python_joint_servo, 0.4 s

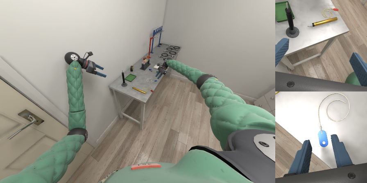R joints 64 41 -68 47 -77 82 -97, 953 -484 61, -5 50 -87, 100 9 0, 36. L joints 37 6 -6 101 -119 109 -41, 821 85 315, 11 -73 -67, -98 -17 3, 110. Torso joints 777. Camera 145 -24 737, 67 -18 -72, -25 -97 0
right.servo_j([1.115, 0.724, -1.180, 0.817, -1.344, 1.431, -1.699])
right.gripper.move(0.036)
left.servo_j([0.649, 0.111, -0.103, 1.766, -2.081, 1.900, -0.720])
left.gripper.move(0.110)
torso.move(0.777)

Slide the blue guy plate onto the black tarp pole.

right.servo_j([1.087, 0.691, -1.182, 0.767, -1.348, 1.399, -1.734])
